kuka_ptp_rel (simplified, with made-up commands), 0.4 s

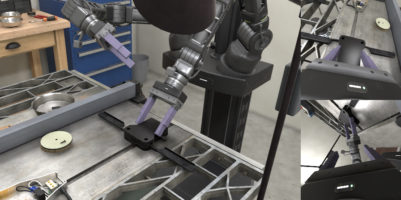R joints 30 74 86 65 145 -80 67, 581 27 213, -19 85 -50, -61 -50 -62, 96. L joints -27 31 -26 121 29 -16 150, 624 170 37, 71 0 -71, 0 -100 0, 76. Torso joints 554. Camera 1210 740 567, -63 -61 -47, -70 71 2

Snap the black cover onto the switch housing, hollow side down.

R: PTP_REL {A1 -0.32, A2 0.13, A3 -0.11, A4 -0.62, A5 -0.02, A6 -0.24, A7 -0.16}
L: PTP_REL {A1 1.94, A2 1.44, A3 1.33, A4 -1.10, A5 -0.72, A6 0.33, A7 0.64}
L: GRIP(66.1)
